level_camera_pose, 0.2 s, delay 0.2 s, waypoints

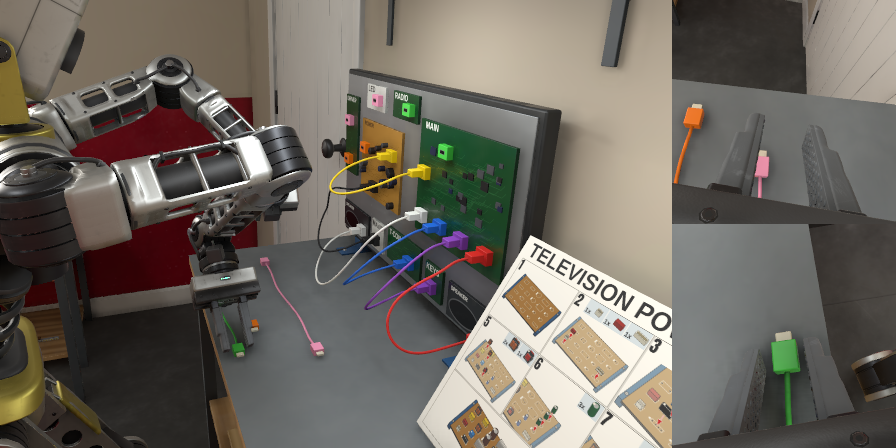R -159 507 795, 30 71 -64, -91 0 -42, 30. L -148 402 1147, -18 64 75, 97 0 23, 30. Base. Camera 524, 1 35 94, 100 -1 0
R460627449530571436409500458030 L463601537482564575597500523030 B500500500

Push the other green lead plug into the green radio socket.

R460627448530571436410500457030
